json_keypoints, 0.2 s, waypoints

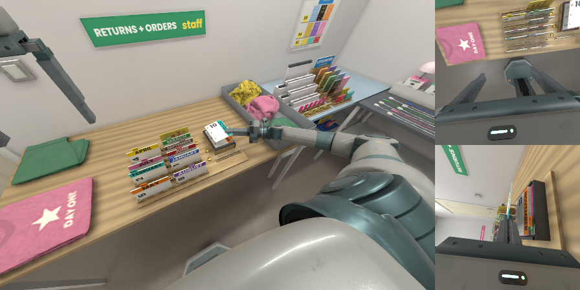R 614 -355 917, 62 77 -15, -5 -15 -99, 2. L 461 154 1279, 0 0 -100, 0 -100 0, 128. Base. Camera 124 -38 1463, 59 -31 -75, -46 -89 0
{"right": {"points": [540.1, -447.4, 934.4, 614.8, -353.0, 927.6, 613.6, -356.3, 905.6]}, "left": {"points": [461.6, 153.3, 1399.4, 461.3, 79.5, 1279.2, 461.3, 227.5, 1279.5]}, "base": [0.0, 0.0, 0.000]}

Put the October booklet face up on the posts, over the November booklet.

{"right": {"points": [540.9, -446.7, 926.6, 615.4, -352.6, 917.4, 614.3, -355.8, 897.5]}, "left": {"points": [461.5, 153.3, 1399.5, 461.3, 79.4, 1279.4, 461.2, 227.4, 1279.6]}}
